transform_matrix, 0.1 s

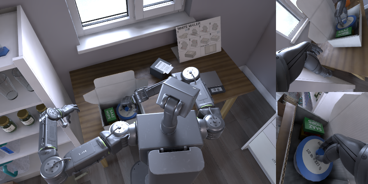R 361 192 76, 0 0 -100, 41 91 0, 21, tips 13 22 104, 17 55 105, 3 56 106, -10 49 102, -23 51 91. L 287 495 166, 7 -5 -100, -84 53 -9, 70, tips 13 2 105, 18 -80 106, 3 -81 105, -11 -81 102, -23 -81 90. Base. Camera -345 132 1261, 57 -1 -82, -7 -100 -3
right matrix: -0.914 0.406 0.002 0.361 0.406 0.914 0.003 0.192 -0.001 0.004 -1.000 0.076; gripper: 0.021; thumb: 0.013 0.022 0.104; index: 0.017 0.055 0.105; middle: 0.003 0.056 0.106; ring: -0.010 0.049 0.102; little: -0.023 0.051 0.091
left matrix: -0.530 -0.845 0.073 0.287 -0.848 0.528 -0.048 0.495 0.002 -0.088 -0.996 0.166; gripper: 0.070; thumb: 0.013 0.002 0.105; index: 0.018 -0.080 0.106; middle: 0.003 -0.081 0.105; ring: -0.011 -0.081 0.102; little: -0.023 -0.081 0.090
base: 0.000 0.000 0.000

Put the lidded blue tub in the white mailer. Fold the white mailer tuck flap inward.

right matrix: -0.914 0.406 0.000 0.361 0.406 0.914 -0.001 0.191 -0.001 -0.001 -1.000 0.072; gripper: 0.006; thumb: 0.016 0.042 0.098; index: 0.018 0.043 0.101; middle: 0.004 0.048 0.102
left matrix: -0.530 -0.845 0.073 0.288 -0.848 0.528 -0.047 0.495 0.001 -0.087 -0.996 0.165; index: 0.018 -0.080 0.105; ring: -0.011 -0.080 0.102; little: -0.023 -0.080 0.090
